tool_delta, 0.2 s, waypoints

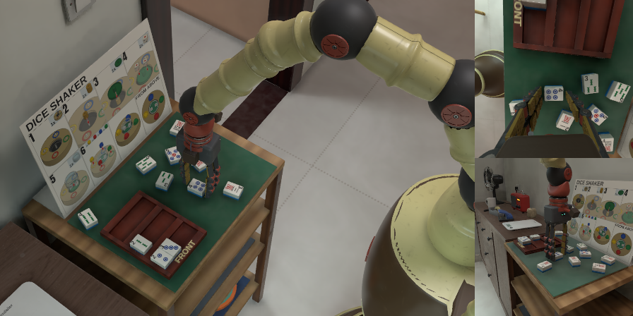R -37 1355 962, 0 100 0, -90 0 43, 54. Camera 1396, 3 79 61, 100 -4 0

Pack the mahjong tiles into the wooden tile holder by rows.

R500499500500500500482
